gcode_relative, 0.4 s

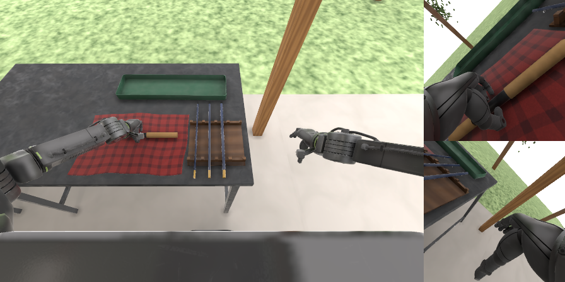R 425 -297 111, 0 0 -100, 100 1 0, 81, tips 13 -10 103, 18 89 104, 3 90 105, -11 90 102, -24 88 86. L 542 307 13, 0 -1 -100, -100 -2 0, 18, tips 14 -18 91, 14 -60 92, 5 -37 62, -8 -34 56, -18 -33 50. Base. Head 0 59. Camera 121 0 664, 51 0 -86, 0 -100 0

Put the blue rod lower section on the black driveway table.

T2 G91 G1 X-2.1 Y-35.1 Z54.8 A0.0 B0.0 C-9.3 S14.4
T2 M100 (thumb) 0.1 -1.1 -0.4
T2 M100 (index) 0.6 2.2 -1.0
T2 M100 (middle) 0.0 0.0 -1.0
T2 M100 (ring) -1.0 0.0 -0.6
T2 M100 (little) -0.1 0.1 -1.0
